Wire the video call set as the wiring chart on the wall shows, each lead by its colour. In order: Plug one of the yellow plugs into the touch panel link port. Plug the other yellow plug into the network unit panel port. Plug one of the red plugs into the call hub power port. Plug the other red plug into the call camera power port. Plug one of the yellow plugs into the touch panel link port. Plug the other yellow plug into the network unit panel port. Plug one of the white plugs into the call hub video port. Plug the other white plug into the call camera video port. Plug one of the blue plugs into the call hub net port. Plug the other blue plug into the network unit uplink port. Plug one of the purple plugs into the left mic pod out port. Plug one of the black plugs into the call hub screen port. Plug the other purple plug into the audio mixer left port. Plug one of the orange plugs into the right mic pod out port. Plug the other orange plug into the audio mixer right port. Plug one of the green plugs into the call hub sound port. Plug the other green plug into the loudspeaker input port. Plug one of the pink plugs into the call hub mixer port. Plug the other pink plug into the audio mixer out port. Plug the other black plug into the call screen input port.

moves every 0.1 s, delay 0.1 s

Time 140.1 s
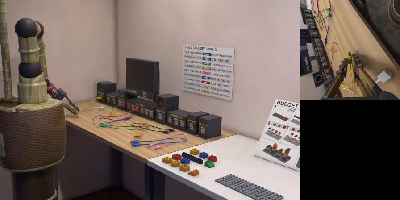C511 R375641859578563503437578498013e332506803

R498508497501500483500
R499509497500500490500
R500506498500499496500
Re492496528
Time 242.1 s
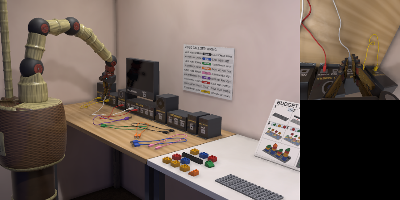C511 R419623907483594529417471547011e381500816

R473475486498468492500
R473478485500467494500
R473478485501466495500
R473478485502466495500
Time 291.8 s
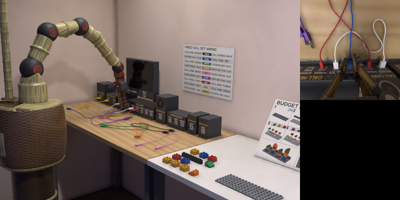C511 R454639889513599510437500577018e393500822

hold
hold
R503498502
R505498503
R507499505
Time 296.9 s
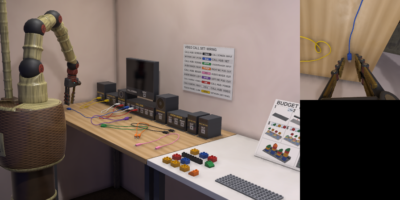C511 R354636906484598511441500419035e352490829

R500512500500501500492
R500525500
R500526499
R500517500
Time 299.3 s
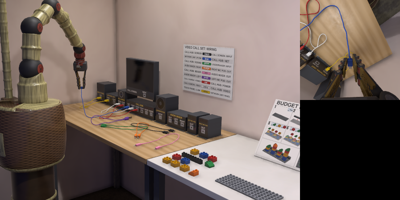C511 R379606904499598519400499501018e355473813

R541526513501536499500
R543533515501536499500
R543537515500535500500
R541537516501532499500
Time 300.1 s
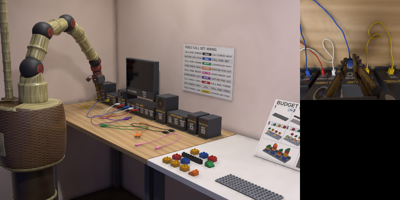C511 R414636919514598511438500578018e373501838

R515507510
R512501507
R507498504
R503498501
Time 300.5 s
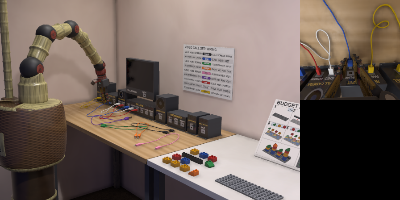C511 R419639924515598511438500579018e375505840

hold
hold
hold
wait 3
R506498503501500499500
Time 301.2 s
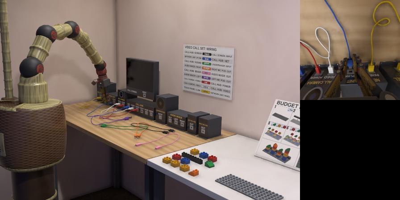C511 R420639924515598512438500579018e375505841

R511498507
R511498507
R508498506
R505497503
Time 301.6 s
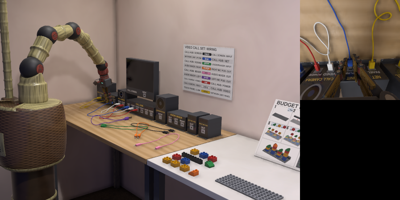C511 R423639927515598512438500579018e377508842

R505498503
hold
hold
R503499501
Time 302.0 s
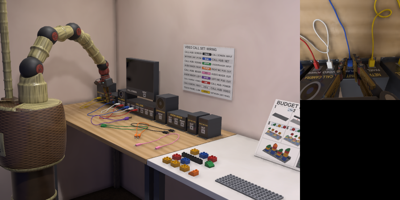C511 R424639928515598512438500579018e378508842

R505499503
R507499505
R509499506501501499500
hold
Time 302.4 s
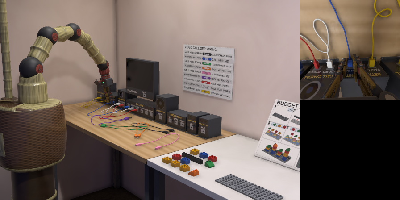C511 R425639928515598511438500579018e378510843

hold
R502499500
R499499498
R498499497
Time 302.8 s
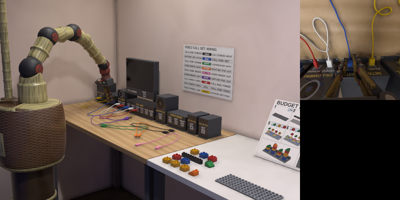C511 R425639929515598512439500579018e379510843

hold
hold
R500498498
R500498499500500500514
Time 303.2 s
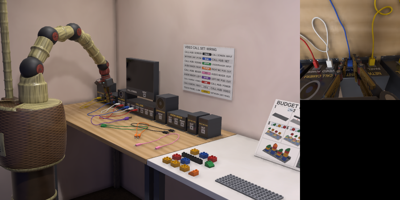C511 R425639929516598512439500579018e378509843

hold
hold
hold
R500498499
hold
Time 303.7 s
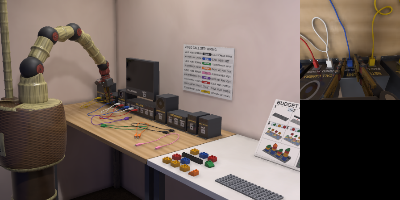C511 R425639929516598512439500579031e378509843

R500496498
R497485495
R494471492
R496458487
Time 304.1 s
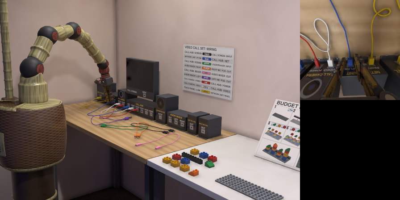C511 R425635928516598513439500579032e377507842

R503454479499499501500
R514460468498497502500
R523472457497497503500
R528486450497497503500
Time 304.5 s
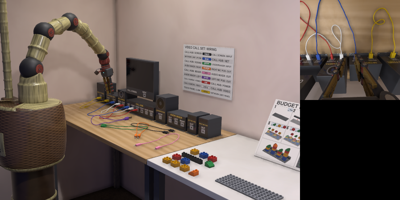C511 R428618917514598512436500577032e376493832

R530495447497496503500
R530499445497495503500
R530499445497496503500
R530499445497496502500
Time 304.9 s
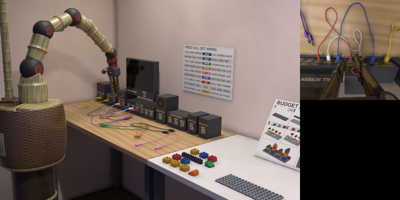C511 R441616895509599509431499573032e382487821

R530499445497496502500
R529500445496496503500
R529502447496496502500
R528512450497496502500
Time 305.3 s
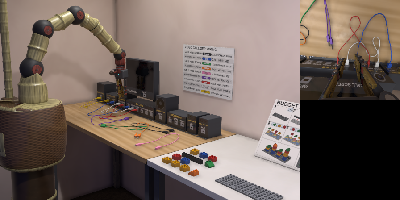C511 R454617872504600506427499568032e390484811

R525524453497496502500
R520533463497497501500
R515534474498498500500
R509528482
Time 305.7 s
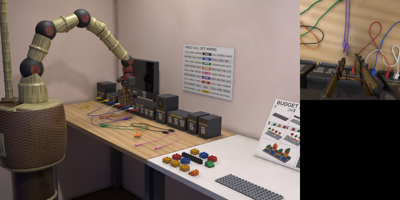C511 R465628854501600503424499564032e399488805

R504520488
R502510494
R500503498
hold
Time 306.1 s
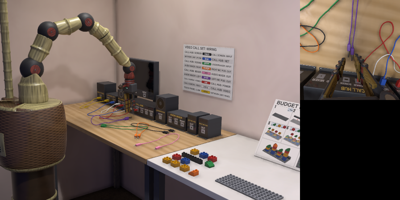C511 R467636850501600502423500564032e404494805

R499498500500499500500
Re501509502
R500499499500500500500
hold
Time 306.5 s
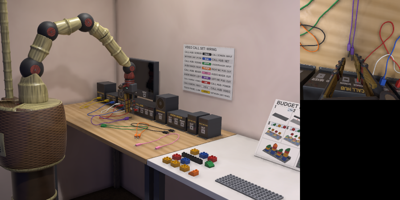C511 R467636850501600502423500563032e404494805

hold
R499498499
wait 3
R500506505500503500489
R501513510500506500483
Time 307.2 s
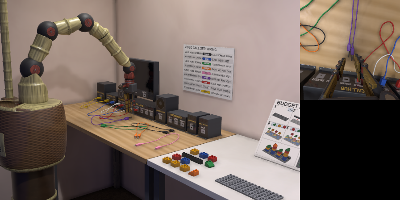C511 R467636850501600502423500564032e404494805

R502517511499506500500
R502516508500505500500
R500514504
R499510500501501500473
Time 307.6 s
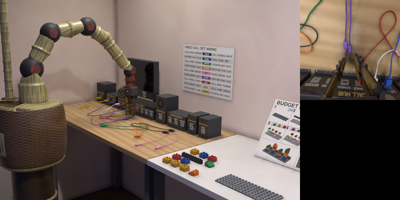C511 R468644855501600501428500570027e406501809

R499505499
hold
hold
hold
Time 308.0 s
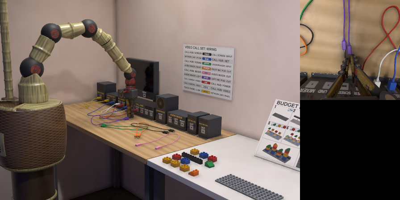C511 R468647855501600501429500571005e407503810

hold
R500497498500501500500
R504487494500507500500
R510477488500515500500
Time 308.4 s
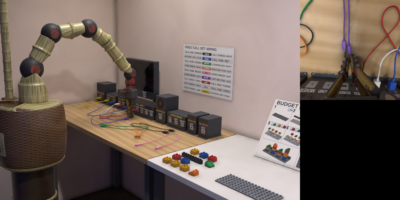C511 R468647855501600501429500571004e407503810

R518480477500522500500
R525491467500526500500
R527502465500527500500
R523509468500524500500
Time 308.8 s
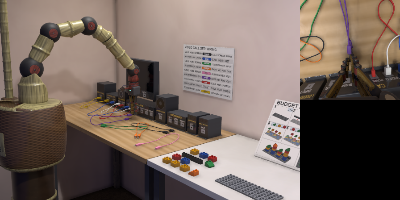C511 R477640844501600501459500591004e411500802

R515514476500518500500
R508514485500512499500
R502508493499506499500
hold
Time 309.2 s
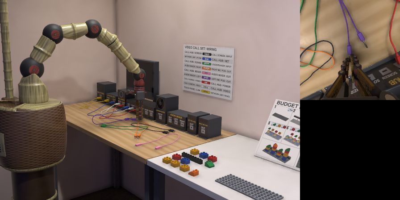C511 R483646836501600501481499598004e415504799

hold
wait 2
R499498500500500500518
hold
hold
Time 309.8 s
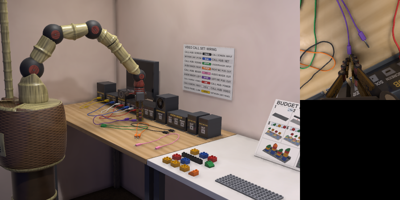C511 R483647835501600500483500598004e415504799

hold
hold
hold
hold
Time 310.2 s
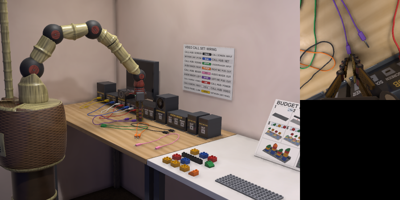C511 R483647835501600500483500598016e415504800

hold
hold
hold
hold
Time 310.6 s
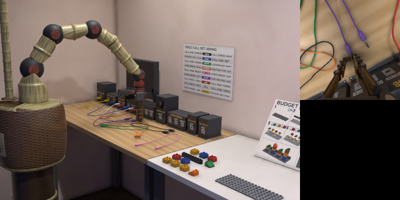C511 R483647835501600500483500598024e415504800

R497485499500500499500
R492472499501500497503
R480471497502500493500
R468481494502500489505
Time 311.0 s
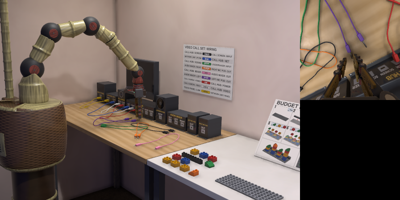C511 R482639835505600501483500598024e412499798

R469489495501500490500
R478493498501500493500
R490498499500500496500
hold
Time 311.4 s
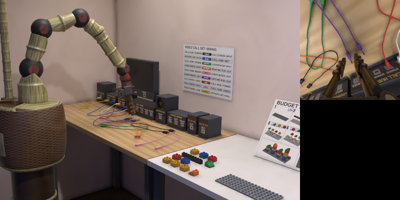C511 R470635833519598503483500598029e400488795

R500500500
hold
hold
hold
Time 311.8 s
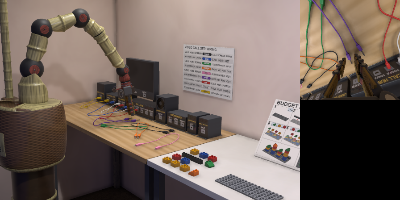C511 R470636833519598503483500598029e399488796

R499504496500491500496
R500510494500481500493
R500514493501478500500
R501514494501480500500
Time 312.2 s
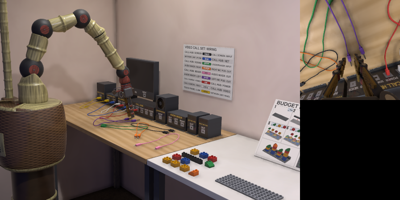C511 R470639832518598506465500594027e400489795

R499516496500488500500
R499515498500496500478
R499508499500499500500
hold
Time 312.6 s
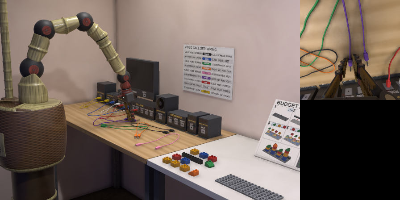C511 R470646830516598510451499587016e404493794

R498500499
hold
hold
R499497499
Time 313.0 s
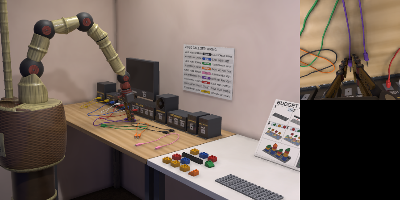C511 R470646830516598510451499587013e405493794

R499484499
R499467499
R497451496500503500500e479475490
R495441493500506500500e474470486
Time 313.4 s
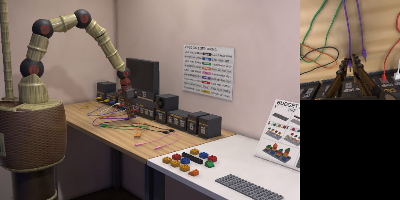C511 R470637830517598510452500587013e402489793

R495434491500507500500e471468485
R495430490500509501500
R495430490499510501500
R495430490499510501500
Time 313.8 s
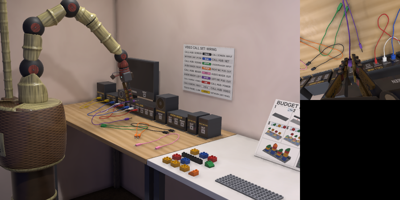C511 R468609826518598508462499593013e387474785

R495429491499511501500
R495429491500512501500
R496429492500512501500
R496429493499512501500
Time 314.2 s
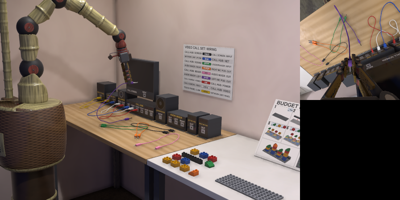C511 R466579822519598505478499598013e373462777

R496429494499513501500
R497429495500514501500
R497429494500513500500
R497431494499512500500
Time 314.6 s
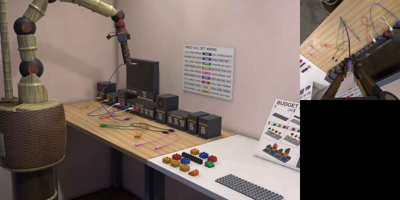C511 R465549820519598501497499600013e363455772

R497434496500509501500
R499439497500507501500
R500444497
R499448498499502500500
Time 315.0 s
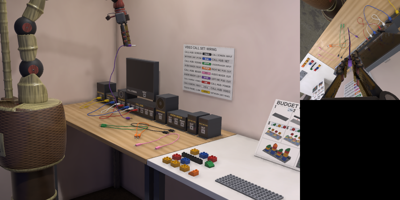C511 R464522818519598499510499600013e359451770

R499449499
R499450499
R500452499
R500455498
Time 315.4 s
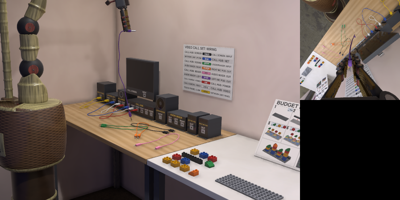C511 R464501818519598498510500599013e360450771

R499465499
R499475499
R499486499
hold
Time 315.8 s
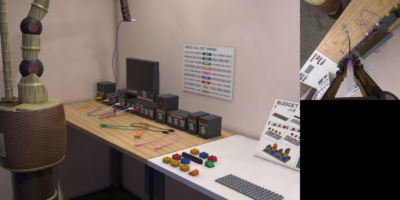C511 R464487818519598498510500599013e363450772

hold
hold
hold
B499494500
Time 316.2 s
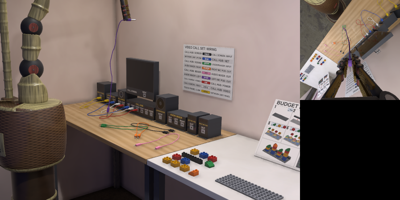C511 R464487818519598498511500599013e363450773

B498482500
B498468500
B497459500
B496455500
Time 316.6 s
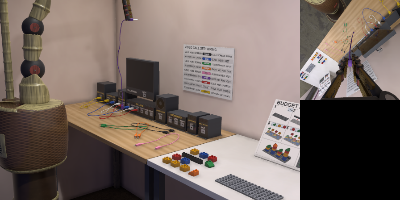C511 R470487811519598497510501599013e368450766

B496457500
B497466500
B498479500
hold
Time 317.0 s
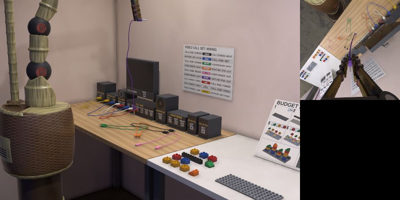C511 R482487796518598498511500599013e378450753

hold
hold
hold
hold
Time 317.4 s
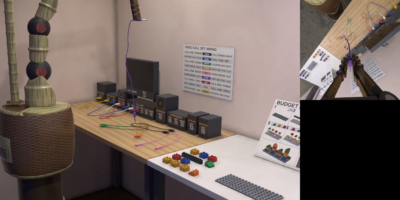C511 R480487798519598498510500599013e379450751

hold
hold
hold
hold
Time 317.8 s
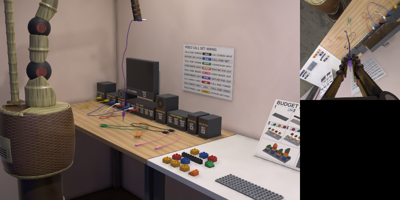C511 R481487797519598498511500599013e380450751

hold
R495503495500501500500
R489506490
R481504483500503500500
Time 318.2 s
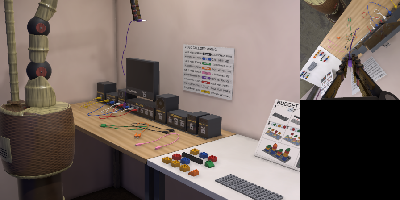C511 R480489796519598498511500599013e379450751

R475499478500504500500
R474497477500504500500
R477498480500504500500
R485500487
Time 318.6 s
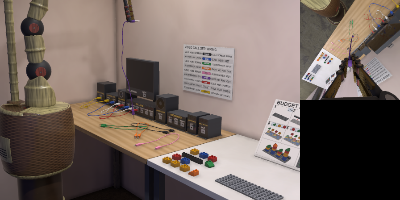C511 R470489787520598497517500599013e367448744

R490499491500502501500
R488499488500502501500
R481500482500503501500
R474509477500504500500
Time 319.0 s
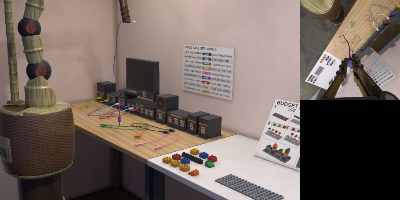C511 R465490782518598496520500598013e361447741

R472519476500504500500
R478528482500503500500
R490531489
R507531492
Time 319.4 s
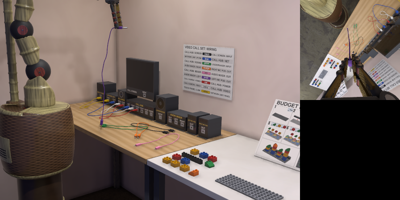C511 R455500773519598496525499597013e348448735

R521531492499499501500
R532536489499497500500
R538543487500496499500
R540546485500496499500
